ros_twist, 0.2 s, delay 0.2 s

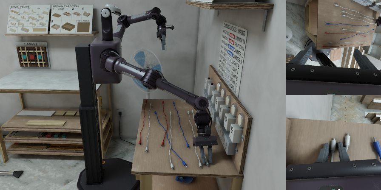R 562 -658 876, 3 -55 -84, -100 -6 0, 24. L 460 260 1275, 6 -49 -87, -7 -87 49, 110. Base. Camera 204 -1640 1622, 4 93 -37, 100 -5 -1

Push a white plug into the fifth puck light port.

right_twist: {linear: {x: 0.000, y: 0.002, z: 0.004}, angular: {x: 0.00, y: 0.00, z: 0.00}}
right_gripper: {position: 0.000}
left_twist: {linear: {x: 0.000, y: 0.000, z: 0.000}, angular: {x: 0.00, y: 0.00, z: 0.00}}
left_gripper: {position: 0.110}
cmd_vel: {linear: {x: 0.000, y: 0.000}, angular: {z: 0.00}}
